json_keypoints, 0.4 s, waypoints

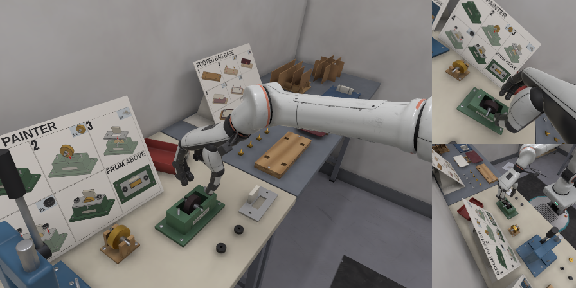R 694 -11 121, -1 0 -100, 99 11 -1, 50, tips 21 31 176, 34 102 178, 9 102 177, -14 57 94, -30 55 85. Camera 283 455 643, 52 -66 -54, -75 -66 8
{"arm": {"points": [694.7, -11.4, 241.1, 659.4, -15.3, 121.3, 728.6, -7.3, 120.9], "thumb": [21.2, 30.9, 176.2], "index": [34.0, 101.5, 177.7], "middle": [8.7, 102.2, 177.5], "ring": [-13.7, 57.3, 93.8], "little": [-30.0, 55.2, 84.5]}}

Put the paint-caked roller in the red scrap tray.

{"arm": {"points": [700.3, 0.9, 221.6, 665.6, -2.8, 101.6, 734.9, 5.0, 101.6], "thumb": [21.3, 31.0, 176.2], "ring": [-13.7, 57.4, 93.8], "little": [-29.7, 55.1, 84.5]}}
